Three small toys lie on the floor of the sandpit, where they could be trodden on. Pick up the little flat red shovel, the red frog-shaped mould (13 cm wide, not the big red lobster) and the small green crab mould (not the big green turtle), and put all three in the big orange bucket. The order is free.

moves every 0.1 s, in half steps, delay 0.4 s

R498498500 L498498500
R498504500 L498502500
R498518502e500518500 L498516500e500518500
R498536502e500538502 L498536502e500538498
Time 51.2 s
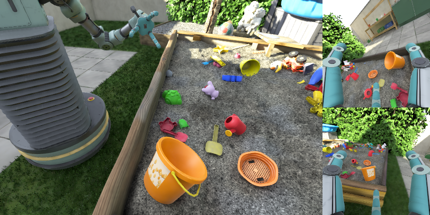C538 R380531335599507492490537407142t500418647i571541647m429541647e259560343 L487545446525507403403507476142t500582647i571459647m429459647e411572515

R498550502e500552502 L500550502e500552498
R500550500e500552500 L500550502e500552498
R500542500e502546498 L498540500e502546502
R498526500e504534496 L498526500e504534504
Re502518496
hold
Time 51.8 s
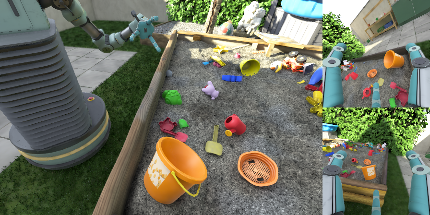C538 R380539335599507492490537408142t500418647i571541647m429541647e259567344 L487552446525507403403507476142t500582647i571459647m429459647e410580515

hold
hold
hold
L500500498t500499500i499501500m501501500
L505516489504498504500t500491500i492505500m508505500
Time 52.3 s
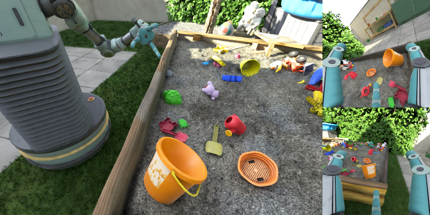C538 R380543335599507492490537407142t500418647i571541647m429541647e259572343 L487557446525507403403507476142t500582647i571459647m429459647e411584515

L510536479511498509500t500488500i490506500m510506500
L516562464518494518500t500489500i490505500m510505500
L521578457525492523500t500492500i490505500m509505500
L523588453529490527500t500494500i490505500m510505500e524496495
L523590453533488528500t500495500i490506500m510506500e532494494
L521590455533486528500t500495500i491506500m509506500e533492492
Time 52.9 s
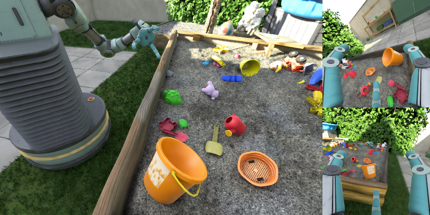C538 R380543335599507492490537408142t500418647i571541647m429541647e259572343 L488561444525512404403505475128t500572647i562464647m438464647e412584515

L519588458533486528500t500493500i490506500m510506500e540488496
L518584462533484528500t500492500i490506500m510506500e544486493
L518582462535482528500t500492500i490506500m510506500e549488488
L516580464535480526500t500492500i490506500m510506500e552490480
L516580464533480524500t500491500i490506500m511506500e555492474
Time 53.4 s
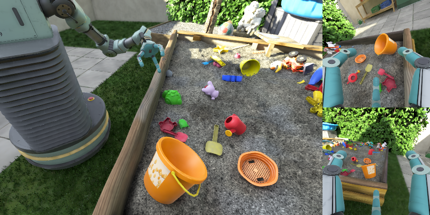C538 R380543335599507492490537408142t500418647i571541647m429541647e259572343 L493580434528536411406492467103t500563647i550471647m450471647e417583514

L516580466533480524500t500491500i489506500m511506500e556494465
L516580466533478524500t500489500i495503500m505503500e560494457
L516580466535476524500t500488500i495503500m505503500e559498449
L517582468535476522500t500488500e556502439
L517582468534476520500t500497499i494503498m506503498
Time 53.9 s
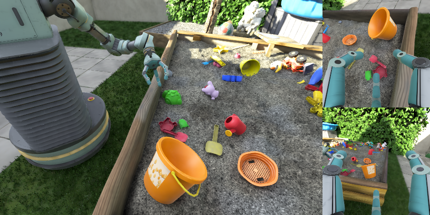C538 R380543335599507492490537408142t500418647i571541647m429541647e259572343 L497602425528566430415483450069t500549647i534481647m466481647e430581509

L517586468534474518500t500489497i484509494m516509494
L519588468534474518500t500496499i497502499m503502499
L519592468534474516500t500489498i491505497m509505497
L519594470532474515500t500501501i508495503m492495503
L517594472532476513500
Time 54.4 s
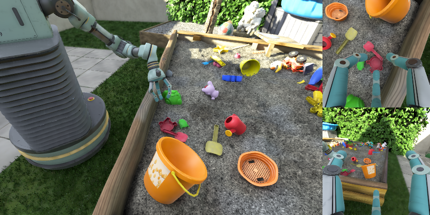C538 R380543335599507492490537408142t500418647i571541647m429541647e259572344 L501622419524586455429484431047t500536647i526485646m474485646e442581496

L515586476527478511500
L512574483521482508500i504498501
L509558489517488504500
L507544493510492503500
L504524496506496501500
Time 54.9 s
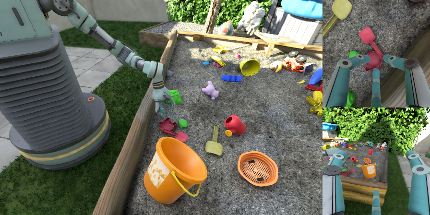C538 R380543335599507492490537408142t500418647i571541647m429541647e259572344 L506644413519597483446496416042t500530646i524486646m476486646e448585473

hold
hold
L500496500
hold
L500500500
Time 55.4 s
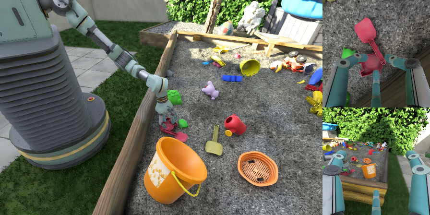C538 R380543335599507492490537408142t500418647i571541647m429541647e259572344 L507656411516598495452503412046t500531646i527484647m474484647e448586463

L504516500
L506536499500500498500
L508550499
L508552499
L508546499
L506538499
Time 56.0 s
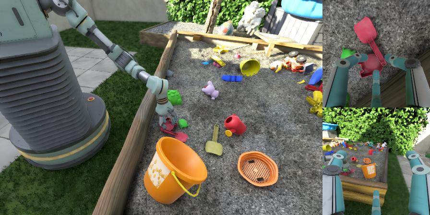C538 R380543335599507492490537408142t500418647i571541647m429541647e259572344 L508659411517598495453503412046t500531646i527484647m474484647e448586461

L504528500
L502520500
L502510500
hold
hold
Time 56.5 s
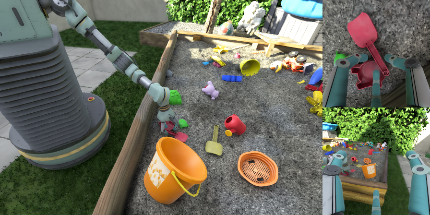C538 R380543335599507492490537408142t500418647i571541647m429541647e259572344 L510669410517598495453504412046t500531646i527484647m474484647e449586454

Lt500497501i497502500m503502500
Lt500489501i490506500m510506500
Lt500489500i490506500m510506500
Lt500489500i490506500m510506500
Lt500495498i494503498m506503498
Lt500491496i489506494m511507494
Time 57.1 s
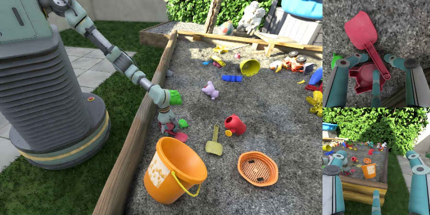C538 R380543335599507492490537408142t500418647i571541647m429541647e259572344 L510671410517598495452504412043t500529647i526485647m475485647e449586453

Lt500486492i484510489m516511489
Lt500485493i486511491m514511491
Lt500483493i490511494m510511494
L500488500t500483492i495510496m505510496
L500478500i497511497
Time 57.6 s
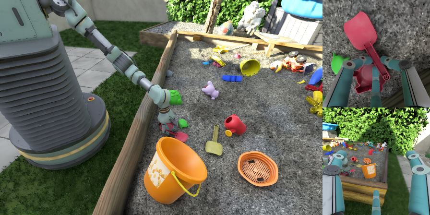C538 R380543335599507492490537408142t500418647i571541647m429541647e259572344 L510671410517598495452504412019t500520646i513490645m487490645e449586453

L500464500t500484492m504511496
L502452500
L506440499i490509493m509509493
L508438499
L508454499
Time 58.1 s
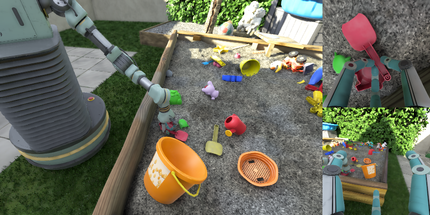C538 R380543335599507492490537408142t500418647i571541647m429541647e259572344 L510668410517598495453504412013t500520647i509492643m492492643e449586455

L504476502
hold
hold
hold
hold
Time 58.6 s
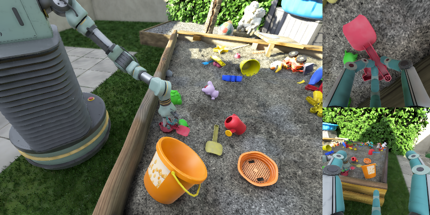C538 R380543335599507492490537408142t500418647i571541647m429541647e259572344 L512658410518598495453504412012t500519647i507491643m493492642e450585458

hold
L498494500
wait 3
L499478490500508498500
L500456480498516496500
L504434465495526494500
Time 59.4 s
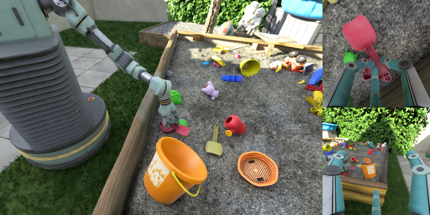C538 R380543335599507492490537408142t500418647i571541647m429541647e259572344 L512658410517598495453504412012t500519647i507491643m493492642e450585459

L511426456495532492500
L518426448495538491500
L522430443495542489500
L524438441493542489500
L526444441492542487500
L526450441494542487500
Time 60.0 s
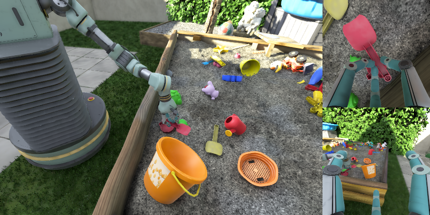C538 R380543335599507492490537408142t500418647i571541647m429541647e259572344 L513647404520597489439504421012t500519647i507491642m493492642e452583459

L526454441494542485500
L525458439494540485500
L525462439494540483500
L523466437496540482500
L521470433496540480500
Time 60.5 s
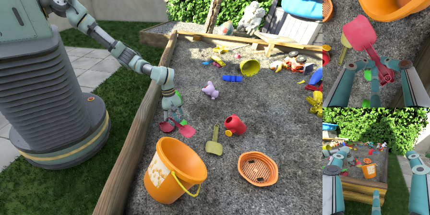C538 R380543335599507492490537408142t500418647i571541647m429541647e259572344 L519635390524595478417508445012t500519647i507491642m493492642e457577453

L520476429496538480500
L518480428498538480500
L514488424498538478500
L507496421497538476500
L499514420497538476500
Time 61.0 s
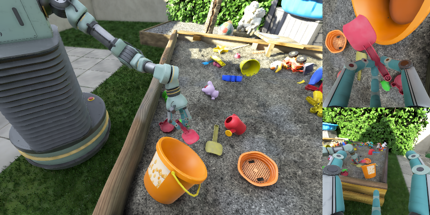C538 R380543335599507492490537408142t500418647i571541647m429541647e259572344 L525627375527590467406518472012t500519647i507491642m493492642e460573445

L493528424498536478500
L487542439498530480500
L487546455498524482500
L491544473498518486500
L494536485501514490500t500485493i492508495m508508495
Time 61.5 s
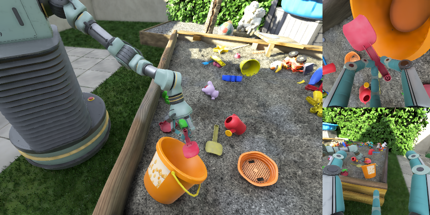C538 R380543335599507492490537408142t500418647i571541647m429541647e259572344 L527627357531585457406534500012t500519647i507491642m493492642e459569431

L495520494t500490495i498505498m502505498
Lt500501498i509498502m491498502
Lt500509500i517494504m483494504
L498496502t500510500i518493504m482494504
Lt500509501i515495503m485495503
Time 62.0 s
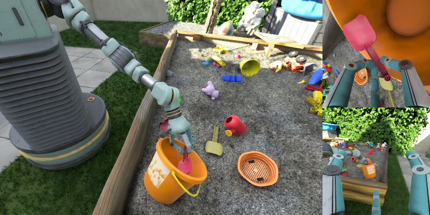C538 R380543335599507492490537408142t500418647i571541647m429541647e259572344 L525638348532581451411544515012t500519647i507491643m493491642e457566421

Lt500503500i506498501m494498501
Li502500500m499500500
Lt500499500i499501500
hold
hold
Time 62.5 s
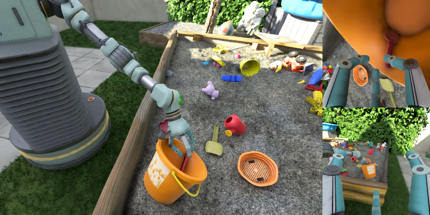C538 R380543335599507492490537408142t500418647i571541647m429541647e259572344 L525638348532581451412544515041t500529646i524485647m476486646e456566421

hold
hold
hold
hold
L496494502
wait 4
L499474508
L500450516500498502500t500504500i504498500m496498500
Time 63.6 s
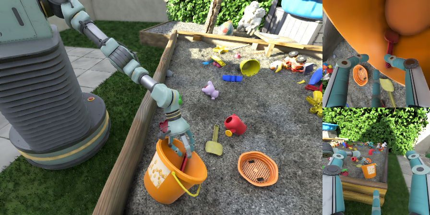C538 R380543335599507492490537408142t500418647i571541647m429541647e259572344 L525638349532581451412544515042t500529646i525486647m475485646e456567422

L508426533502494504500t500513500i511493500m489494500
L514416549505492506500t500520500i518489500m482490500
L516420575507490505500t500525500i522487500m478487500
L511434597509488507500t500525500i523487500m477487500
L497458617509488509500i516491499e522504608
L482478623511488509500
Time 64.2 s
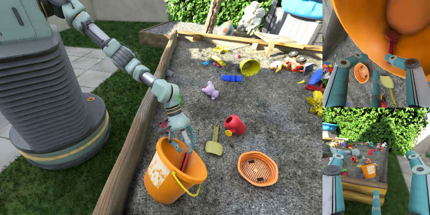C538 R380543335599507492490537408142t500418647i571541647m429541647e259572344 L526630352532582453411543514057t500537647i531482647m469482647e459569431

L466500625511486509500
L455516620511486509500m499499500
L446530615511486509500
L444538609511486509500
L441548605511484509500
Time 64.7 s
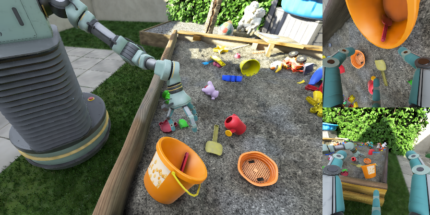C538 R380543335599507492490537408142t500418647i571541647m429541647e259572344 L526619375531587461408537508114t500565647i556468647m444468647e463571455

L443556601511484509500
L446568595511486507500
L453574586511488507500
L462582573509488505500
L472582557507490505500
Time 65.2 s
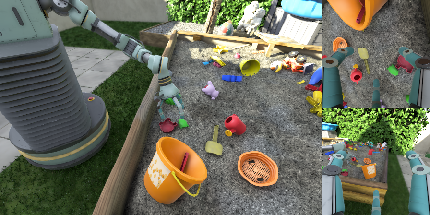C538 R380543335599507492490537408142t500418647i571541647m429541647e259572344 L514628401530591472405531500115t500566647i557467646m443467647e459573478

L485578542506492503500
L493568529504494502500
L502556514504496502500
L505542506
L504524500502498500500
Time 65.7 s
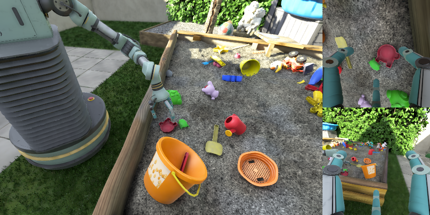C538 R380543335599507492490537408142t500418647i571541647m429541647e259572344 L505645418527594481404527493115t500566647i557467646m443467647e452577487

hold
hold
hold
hold
hold
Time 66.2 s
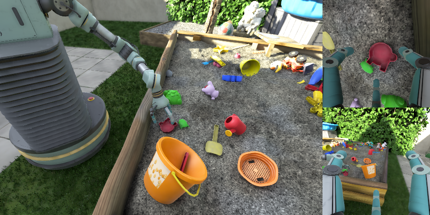C538 R380543335599507492490537408142t500418647i571541647m429541647e259572344 L505656421527595484404526491115t500566647i557467646m443467647e450580484

hold
L500496498
hold
hold
L500498502
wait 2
L504516496
L507534491502500498500
L511550489504500496500
L513550492
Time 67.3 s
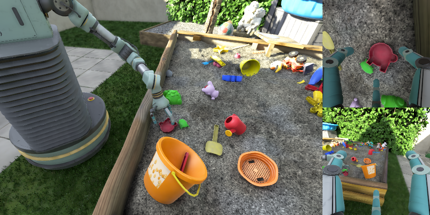C538 R380543335599507492490537408142t500418647i571541647m429541647e259572344 L506657420527595485404526491115t500566647i557467646m443467647e450580484

L511544495
L509536495
L508528495
L508518495500500498500
L504510498
